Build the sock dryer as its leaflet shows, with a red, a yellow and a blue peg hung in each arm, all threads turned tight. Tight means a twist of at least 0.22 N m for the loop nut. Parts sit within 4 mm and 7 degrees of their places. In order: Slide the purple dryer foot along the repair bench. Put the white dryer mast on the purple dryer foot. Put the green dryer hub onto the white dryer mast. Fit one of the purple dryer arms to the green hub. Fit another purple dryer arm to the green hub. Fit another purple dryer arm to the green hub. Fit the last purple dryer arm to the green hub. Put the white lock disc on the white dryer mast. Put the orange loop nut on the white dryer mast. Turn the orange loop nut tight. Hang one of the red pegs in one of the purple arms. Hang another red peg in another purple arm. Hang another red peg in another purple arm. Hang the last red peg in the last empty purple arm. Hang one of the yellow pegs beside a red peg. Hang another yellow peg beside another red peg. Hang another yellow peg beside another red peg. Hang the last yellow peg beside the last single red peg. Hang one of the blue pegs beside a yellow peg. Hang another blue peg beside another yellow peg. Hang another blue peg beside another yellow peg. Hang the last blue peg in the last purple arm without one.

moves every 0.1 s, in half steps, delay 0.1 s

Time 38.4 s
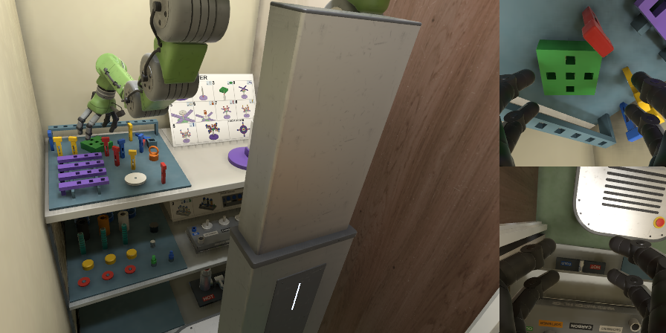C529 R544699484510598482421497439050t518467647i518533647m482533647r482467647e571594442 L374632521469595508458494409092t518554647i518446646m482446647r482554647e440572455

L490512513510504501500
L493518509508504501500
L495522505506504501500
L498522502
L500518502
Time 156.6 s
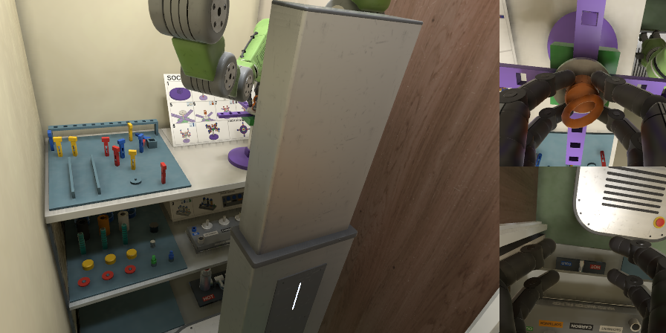C529 R544699484510598482421497439050t518467647i518533647m482533647r482467647e571594442 L519595541500600500548500412013t518514646i518486647m482484647r482515647e496559472

Lt500499500i500503499m500503499r500497499
Lt500494498i500510496m500511497r500489496
Lt500490495i500517492m500517493r500483492
L499496496500514500500t500491496i500514494m500514494r500485494
L499496496500538500500t500494497i500510496m500510496r500489495
L498496498500566500500t500496499i500508497m500507497r500491497
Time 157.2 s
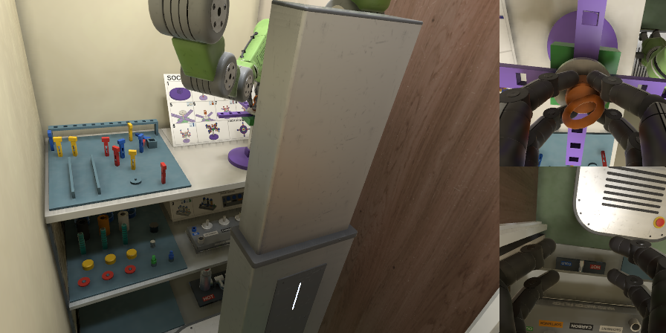C529 R544699484510598482421497439050t518467647i518533647m482533647r482467647e571594442 L519596541500600500542500409007t519511645i518489645m482488645r482512646e496558471

L498496498500590500500t499497499i500506498m500505498r500493497
L499496496500604500500t499498499r500493498
L501496496500608498500i500505498m500504499r500494498
L501498496500608500500t500499499i500504498m500503499r500495498
L498498498500608500500i500503499
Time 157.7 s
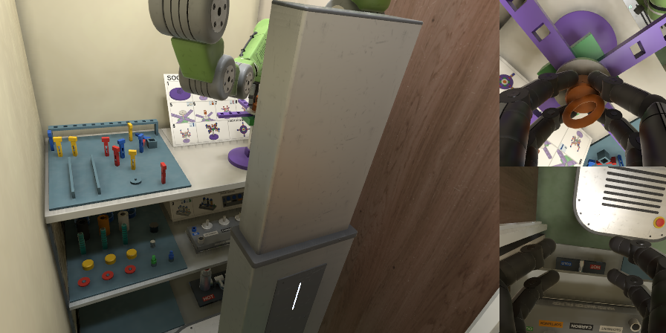C529 R544699484510598482421497439050t518467647i518533647m482533647r482467647e571594442 L519596541500600500459500409008t518512646i518488646m482487646r482513646e495556471

L499498496500606500500
Re502500500 L499496496500608500500t500497499i500506498m500505498r500493497e497480494
L501496496500608500500t500496499i500508497m500507497r500492497
L501498496500608500500r500491497
L498496498500608498500
